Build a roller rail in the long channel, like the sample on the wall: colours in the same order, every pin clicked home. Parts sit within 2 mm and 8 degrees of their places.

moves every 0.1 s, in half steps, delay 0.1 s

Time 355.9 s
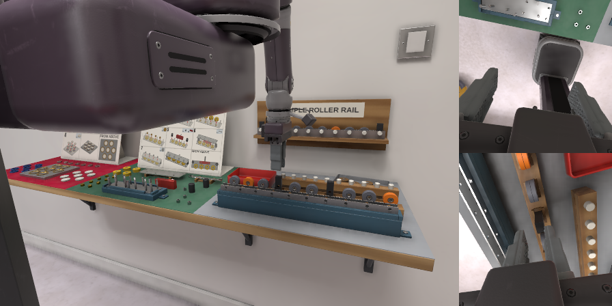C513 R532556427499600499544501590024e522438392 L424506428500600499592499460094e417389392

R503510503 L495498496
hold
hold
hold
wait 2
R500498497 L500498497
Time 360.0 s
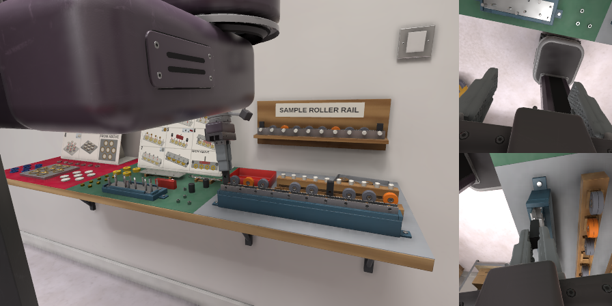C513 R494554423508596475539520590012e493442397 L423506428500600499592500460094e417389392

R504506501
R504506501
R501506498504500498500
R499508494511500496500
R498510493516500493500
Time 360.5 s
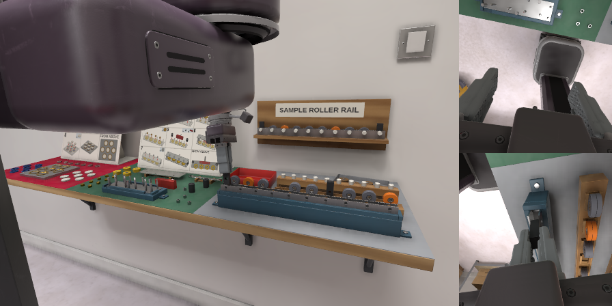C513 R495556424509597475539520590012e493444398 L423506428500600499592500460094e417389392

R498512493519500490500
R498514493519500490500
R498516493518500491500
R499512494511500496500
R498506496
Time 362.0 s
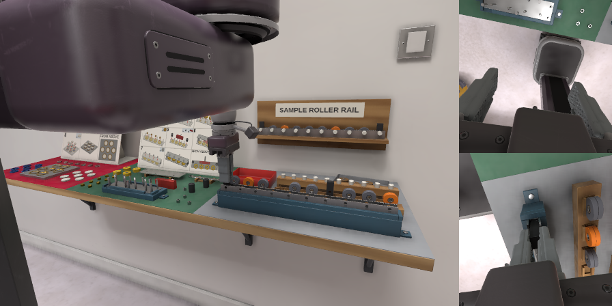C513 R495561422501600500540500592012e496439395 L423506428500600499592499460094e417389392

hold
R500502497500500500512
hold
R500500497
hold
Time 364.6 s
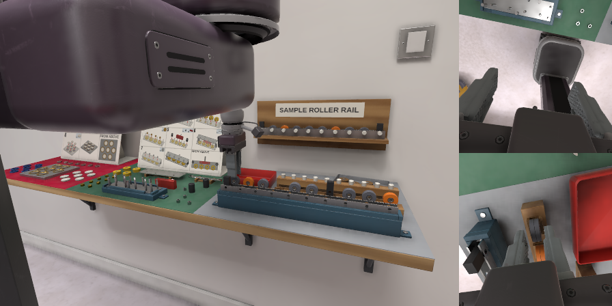C513 R500565442500600500540500592024e500452399 L423506428500600499592500460094e417389392

R501506496
R500502497
hold
hold
R501498498502500501476
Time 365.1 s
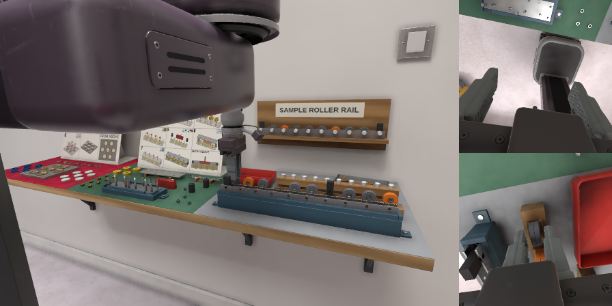C513 R500567442500600500540500592024e500454399 L423506428500600499592500460094e417389392

hold
hold
hold
hold
R500490497
R500480497
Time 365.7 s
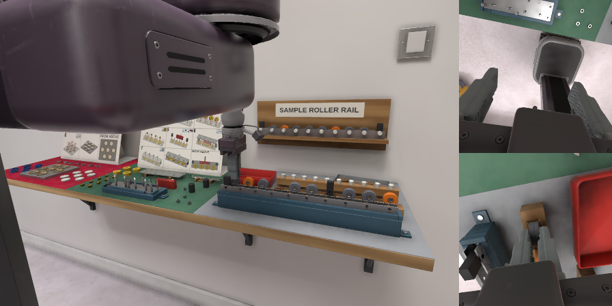C513 R500567442500600500540500592012e500454399 L423506428500600499592500460094e417389392

R501464496
R502452488
R507450464494500501500
R511456434489500504500
R514472418484500507500
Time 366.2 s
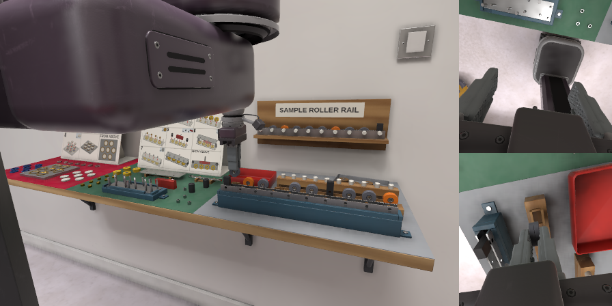C513 R501557439500600500540500592012e501444398 L423506428500600499592499460094e417389392

R515488413480500509500
R516502425480500509500
R513508441482500509500
R506510461488500505500
R504510477493500502500
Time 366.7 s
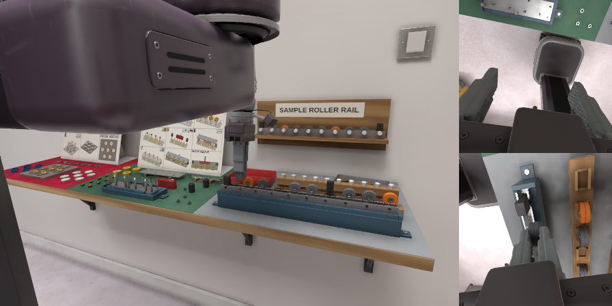C513 R505555421493599485539517590012e506438395 L423506428500600499592500460094e417389392

R502506488
hold
R501498498500500500500
hold
hold
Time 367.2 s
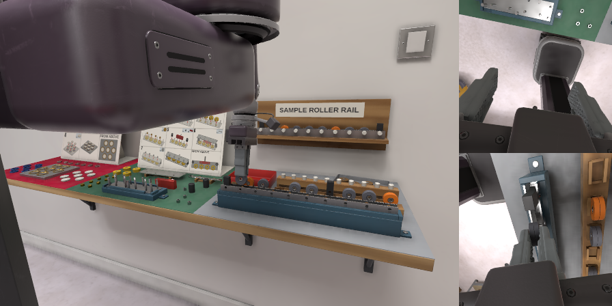C513 R505556418492598482539520590012e507439395 L423506428500600499592500460094e417389392

R500502500
R500504500
R502506501
R502506501
R501506498507498498500
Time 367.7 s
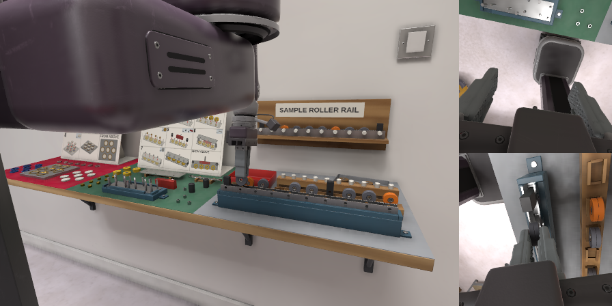C513 R505557418492598481539520590012e507440396 L423506428500600499592500460094e417389392

R498506496512498495500
R497510495516500493500
R497512495518500491500
R499516494518500491500
R499516494518500491500
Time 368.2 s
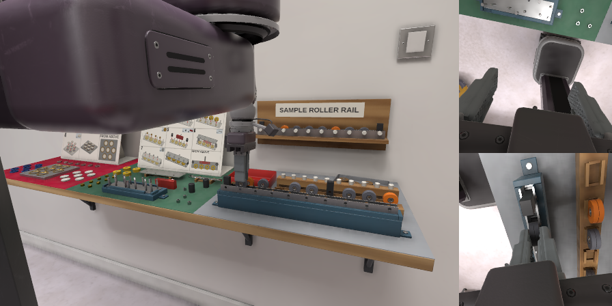C513 R505560418497600492539508592012e505439395 L423506427500600499592500460094e417389392

R499514494
R500508497504500498500
hold
hold
hold
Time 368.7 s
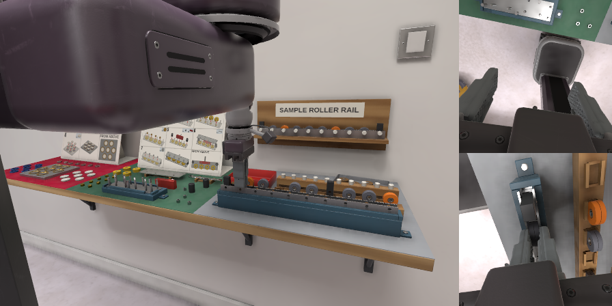C513 R505563417501600501539499592012e504440394 L423506428500600499592500460094e417389392

hold
R500500497500500500512
hold
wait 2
R501492498
R501484498
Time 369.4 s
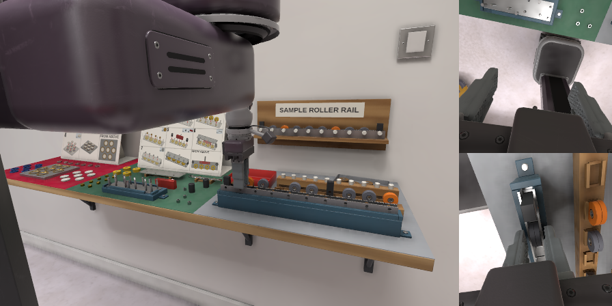C513 R505564417501600500539499592024e504440394 L423506428500600499592500460094e417389392

R504474508
R508466525
R517470548
R525484573
R525504576
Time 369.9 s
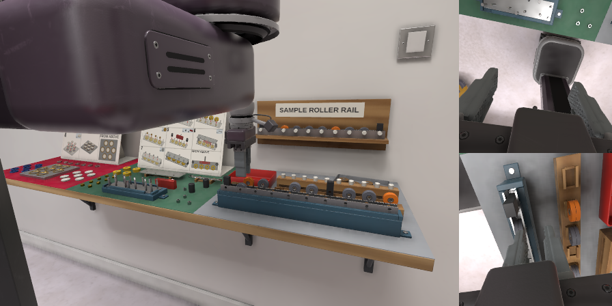C513 R507557425501600500540499592024e505436394 L423506427500600499592500460094e417389392

R520522564
R515530541502502501500
R507526519
R502516504
hold
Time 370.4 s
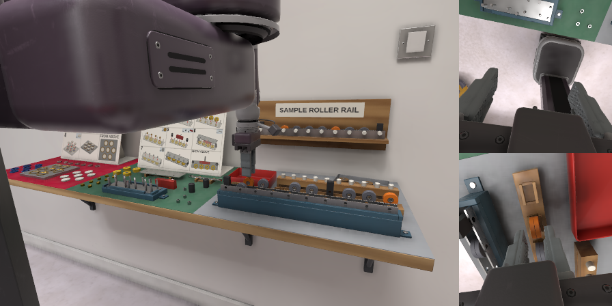C513 R511563438500600500540500592024e507448398 L423506428500600499592500460094e417389392

hold
hold
hold
R501506498
R501512498
R501514498
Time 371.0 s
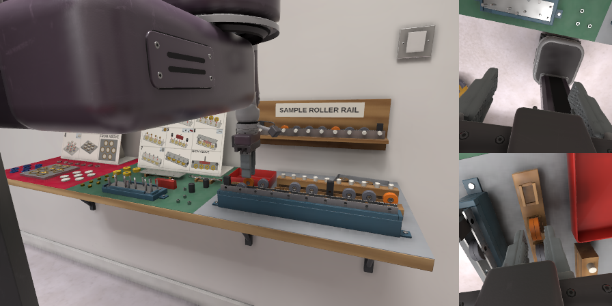C513 R511564438500600500540500592024e507449398 L423506428500600499592500460094e417389392

R500510497
R500506497
hold
hold
R500498497500500500476
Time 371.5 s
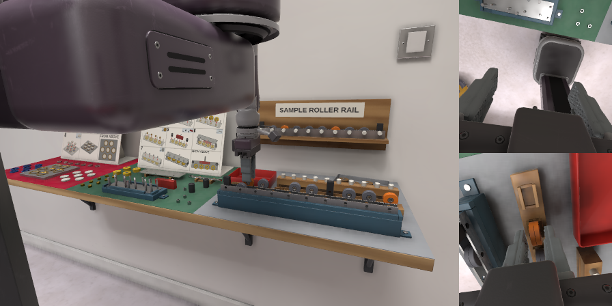C513 R511567438500600500540500592024e508452398 L423506428500600499592500460094e417389392

hold
hold
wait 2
R501492498
R501482498
R501466496
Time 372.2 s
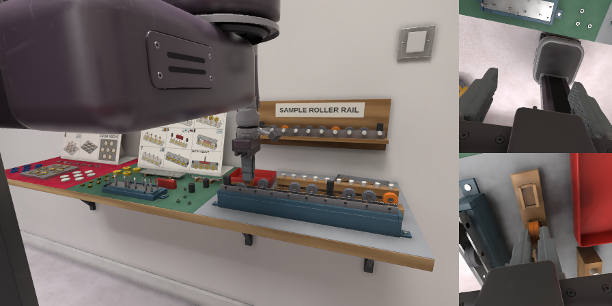C513 R511566438500600500540500592012e507451398 L423506428500600499592500460094e417389392

R500454487
R505454463496500502500
R510460435489500504500
R511474418484500507500
R512486417480500509500
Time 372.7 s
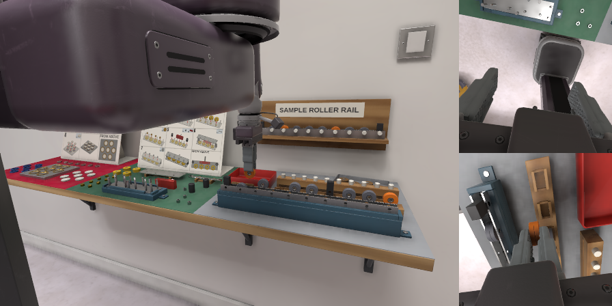C513 R512556431499600498540502592012e509439395 L423506428500600499592499460094e417389392

R512498427480500509500
R511504444481500507500
R505508463488500505500
R502508478493500502500
R501506490
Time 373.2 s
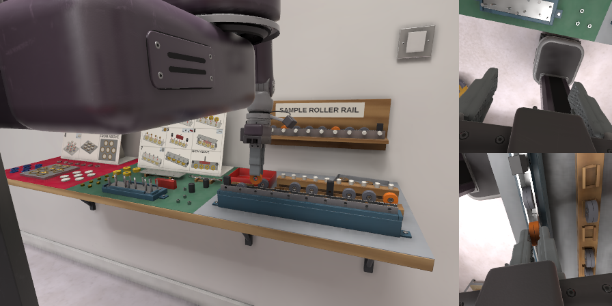C513 R515556414492598483540519590012e514437393 L424506428500600499592500460094e417389392

hold
hold
hold
R501500498
R503502500
R502506501
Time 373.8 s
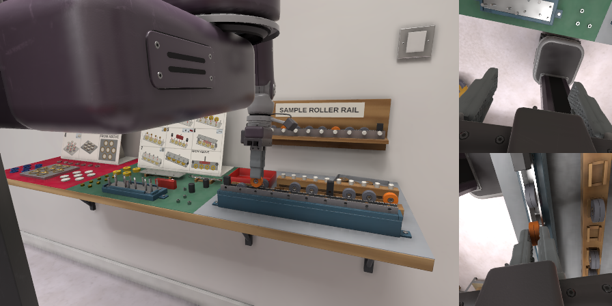C513 R515557413492598481539520590012e514438393 L423506428500600499592500460094e417389392

R500506503
R500506500506500499500
R500506497511500496500
R499510494516500493500
R498512493519498490500e493490502 Le500500500
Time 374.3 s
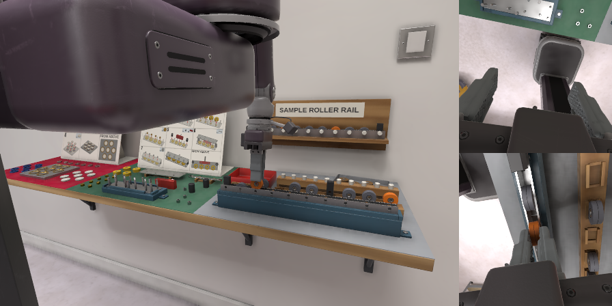C513 R516559414494599487540515591012e514439393 L423506428500600499592500460094e417389392

R498516493518498491500
R497516495516500493500
R498514496511500496500
R500508497
R500504497501500498500
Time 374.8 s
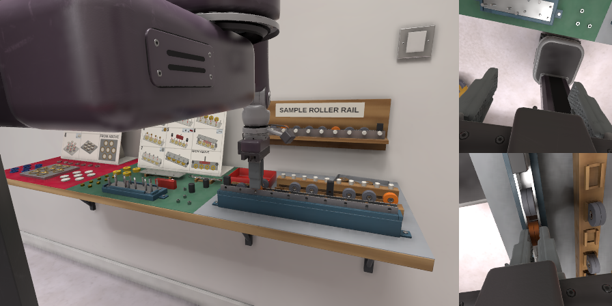C513 R515563413500600500539500592012e512438393 L423506428500600499592500460094e417389392

hold
hold
hold
R500500497500500500512
hold
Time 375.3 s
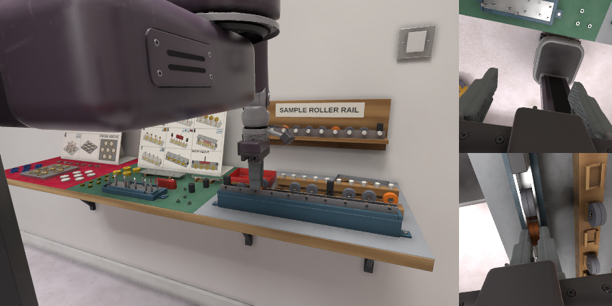C513 R515563413500600500540500592012e512439394 L423506428500600499592500460094e417389392

hold
hold
R501492498
R501484498
R504474508
R509466526
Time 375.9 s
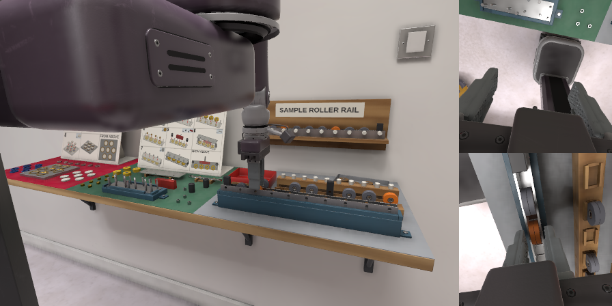C513 R515562413500600500539500592024e512438393 L423506428500600499592500460094e417389392

R517470548
R526486569
R528504576
R523522563
R516528540
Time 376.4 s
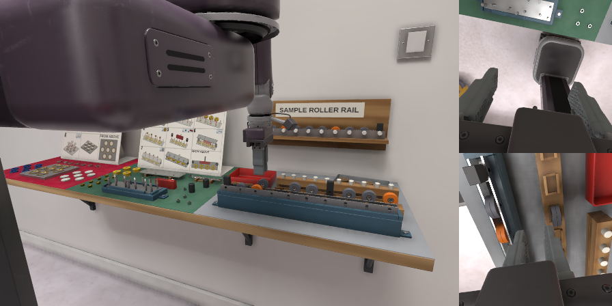C513 R520558427500600500539500592024e514439395 L423506428500600499592500460094e417389392

R509526518
R502516504
hold
hold
hold
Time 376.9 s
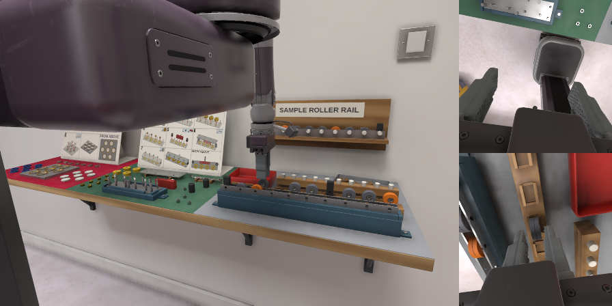C513 R522563433500600500540500592024e515447396 L423506428500600499592500460094e417389392

R501506498
R501514498500502500500
R501514498
R500510497
R500506497
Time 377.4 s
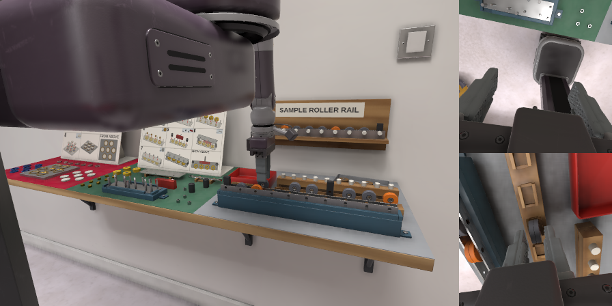C513 R522565433500600500540500592024e515449397 L423506428500600499592500460094e417389392

hold
R500498500502500501500
R498498499502500501476
hold
hold
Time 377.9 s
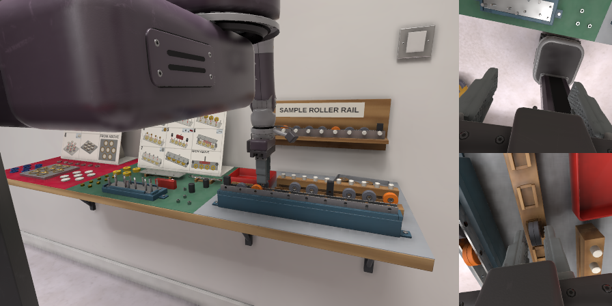C513 R522567433500600500540500591019e515450397 L423506428500600499592500460094e417389392

hold
hold
R501490498
R501480498
R501464496
R500452487497500500500
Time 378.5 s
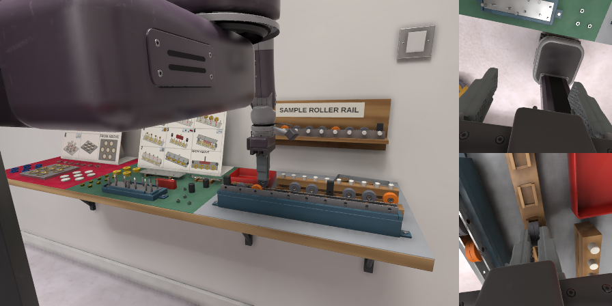C513 R522564433500600501540499592012e515448397 L423506428500600499592500460094e417389392

R504446464493500502500
R506452437491500505500
R508468418486500507500
R512484414480500509500
R510502425480500509500
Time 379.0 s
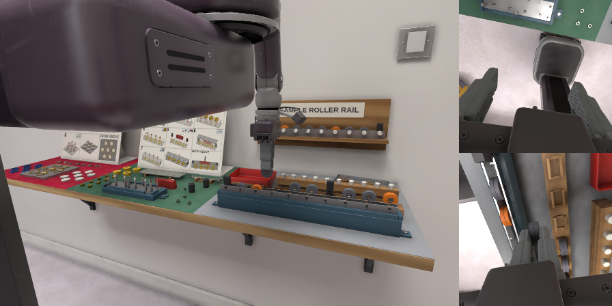C513 R524553420497600493540508591012e517435392 L423506427500600499592499460094e417389392

R509512442482500509500
R505516463488500505500
R503514481493500502500
R499508492
R500502497
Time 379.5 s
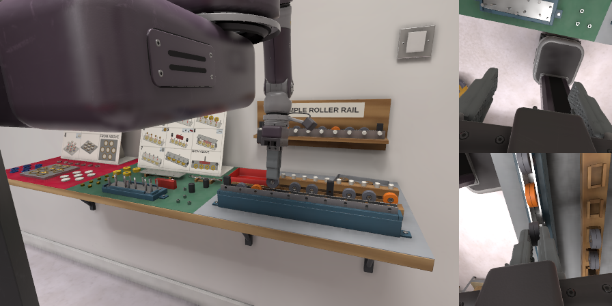C513 R526556409492598481539520590012e522437391 L424506428500600499592500460094e417389392

hold
hold
R500500500
R500504500
R502506501
R502506501
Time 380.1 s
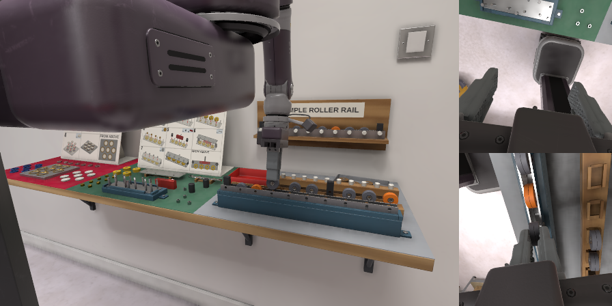C513 R526557409492598481539520590012e522438392 L424506428500600499592500460094e417389392

R500506500505498497500
R498506499512498495500
R498508496516500493500
R498512493518500491500
R498516493518500491500
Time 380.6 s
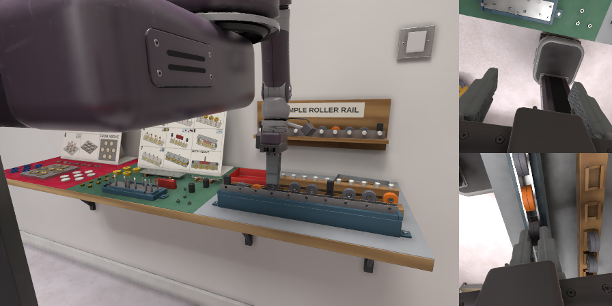C513 R525560409496599490539511591012e521437391 L423506427500600499592500460094e417389392

R497516495516500493500
R498512496511500496500
R500508497
R500504497
hold
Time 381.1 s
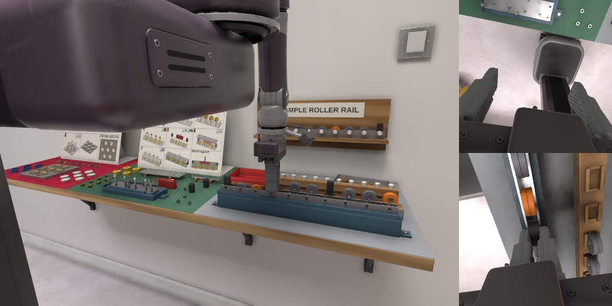C513 R525563408500600500540500592012e521438391 L423506428500600499592500460094e417389392

R500498497501500498500
hold
hold
R498500499500500500512
hold
hold
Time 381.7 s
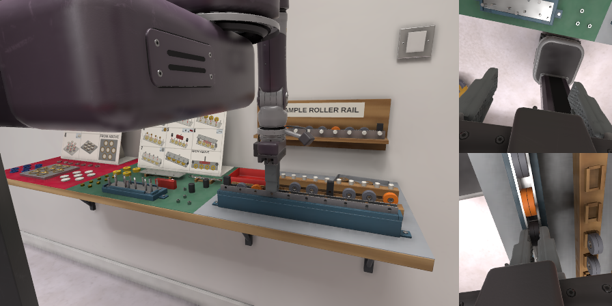C513 R525563408500600500540500592012e520439391 L423506428500600499592500460094e417389392

hold
hold
R501498498
R501496498
R501488498
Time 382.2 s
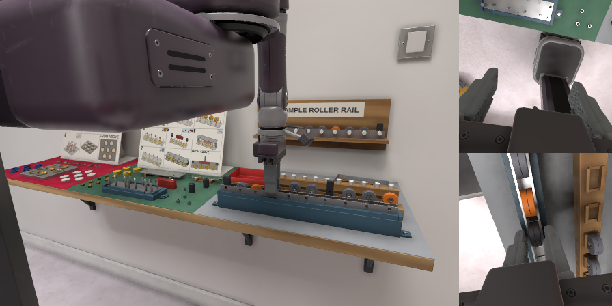C513 R525564408500600500540500592024e520439391 L423506428500600499592500460094e417389392

R503480500
R517472511
R535468527
R555480543
R569498552
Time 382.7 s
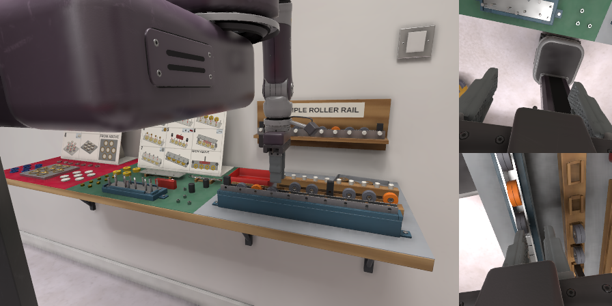C513 R530558413500600500540499592024e522435389 L423506428500600499592500460094e417389392

R564514548
R550524537
R530524523
R514518512
R504510501
